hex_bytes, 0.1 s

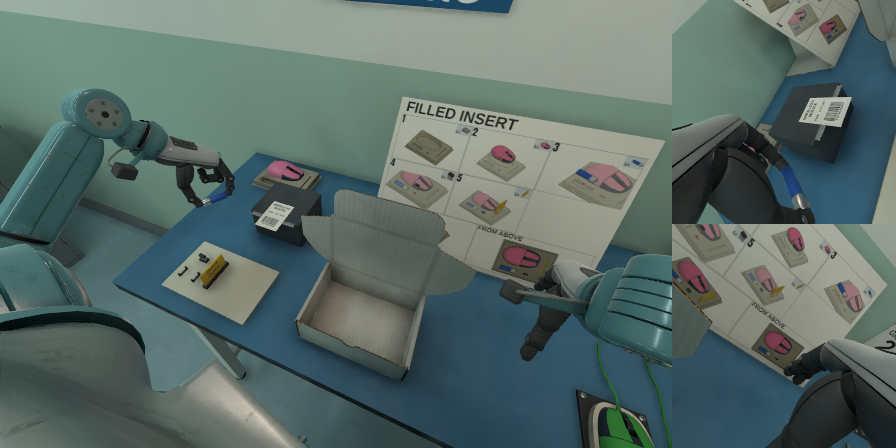R 282 379 180, 0 100 0, 59 0 81, 96, tips 15 -12 123, 21 106 124, 4 106 125. L -251 385 444, 0 100 -1, -81 -1 -58, 30, tips 15 -16 124, 15 -77 125, 6 -45 63. Base. Head 36 47. Camera 501, 0 73 69, 100 0 0

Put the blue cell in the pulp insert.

8008008008008008000008008008008008008008008008007BA7687FC8007F968BD94800800800800800800800800800800800800800800
